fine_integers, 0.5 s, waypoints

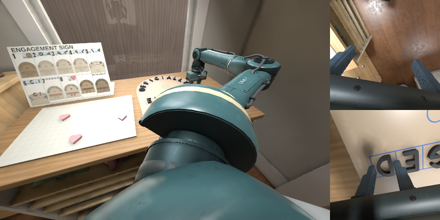R 74 -722 842, -1 0 -100, 79 61 -1, 36. L 378 175 1136, 0 0 -100, 0 100 0, 110. Base. Head -72 40. Camera 56 -81 1196, 24 -73 -64, -95 -31 0
7375,-72153,84156,-13758,-28079,44,3571,37794,17535,113568,-17,31415,-5,11000,0,0,0,-12535,7007

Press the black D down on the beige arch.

6374,-72648,84822,-13759,-28075,40,3572,37794,17545,113563,-19,31416,-7,11000,-11,-17,2,-12530,7006
